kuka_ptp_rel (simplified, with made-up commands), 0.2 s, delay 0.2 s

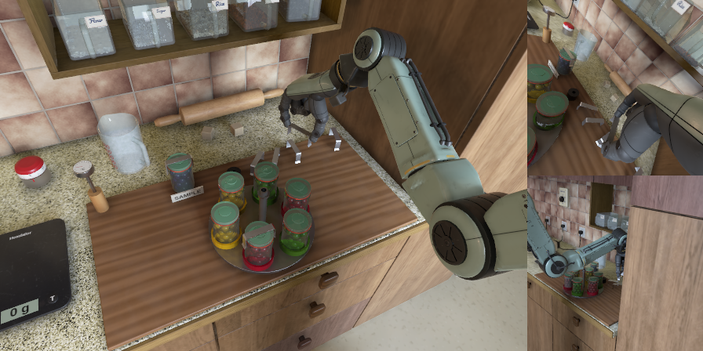R joints 16 20 91 20 -80 -33, 678 -83 145, 1 -1 -100, 95 32 0, 37, tips 19 19 148, 20 95 150, 8 54 76, -13 52 68. Torso joints 844. Base. Camera 185 336 654, 58 -38 -73, -51 -86 4

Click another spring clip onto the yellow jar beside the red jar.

PTP_REL {A1 -2.28, A2 -0.63, A3 2.19, A4 2.62, A5 -3.64, A6 -4.14}
GRIP(21.5)
